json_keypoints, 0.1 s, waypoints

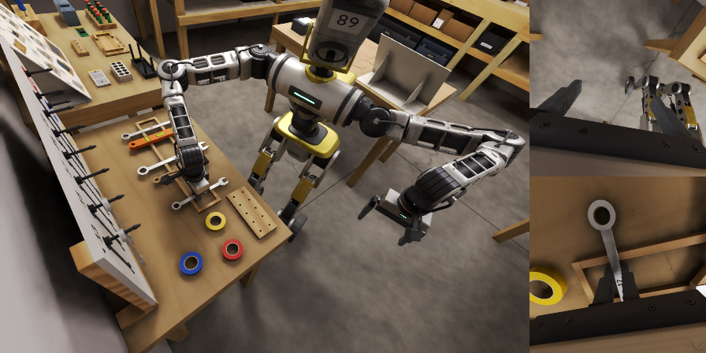R 454 -152 17, 0 0 -100, -26 -97 0, 13. L 286 392 212, 0 0 -100, 0 -100 0, 110. Base. Camera 752 215 760, -56 -25 -79, -57 81 16
{"right": {"points": [454.5, -152.1, 137.1, 458.4, -136.3, 17.1, 449.9, -167.9, 17.1]}, "left": {"points": [285.7, 391.7, 331.6, 285.8, 326.6, 211.6, 285.6, 456.6, 211.5]}, "base": [0.0, 0.0, 0.000]}

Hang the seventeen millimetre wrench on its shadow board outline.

{"right": {"points": [452.9, -151.6, 139.1, 456.7, -142.3, 19.1, 451.5, -161.6, 19.1]}, "left": {"points": [286.0, 391.8, 331.6, 286.0, 326.6, 211.7, 285.9, 456.6, 211.6]}, "base": [0.4, -0.2, 0.001]}
